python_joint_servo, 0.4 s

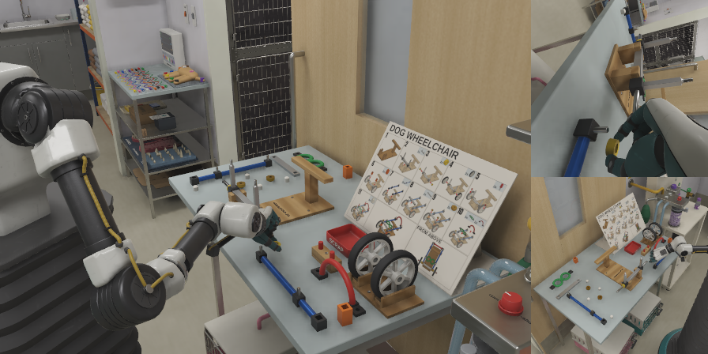R joints -18 34 115 32 -38 -47, 425 -346 45, 51 -32 -80, 64 76 11, 10, tips 15 29 124, 16 63 126, 6 45 63, -10 42 56, -22 41 51. Torso joints 436. Base. Camera -471 -966 734, 74 53 -42, 56 -83 -5
arm.servo_j([-0.313, 0.588, 2.015, 0.559, -0.668, -0.815])
arm.gripper.move(0.010)
arm.move_thumb(0.015, 0.029, 0.124)
arm.move_index(0.016, 0.063, 0.126)
arm.move_middle(0.006, 0.045, 0.063)
arm.move_ring(-0.010, 0.042, 0.056)
arm.move_little(-0.022, 0.041, 0.051)
torso.move(0.436)
base.move(0.000, 0.000, 0.000)

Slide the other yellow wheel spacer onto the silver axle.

arm.servo_j([-0.334, 0.688, 2.017, 0.599, -0.634, -0.440])
arm.gripper.move(0.000)
arm.move_thumb(0.016, 0.039, 0.121)
arm.move_index(0.017, 0.053, 0.123)
arm.move_ring(-0.011, 0.043, 0.055)
arm.move_little(-0.021, 0.041, 0.051)
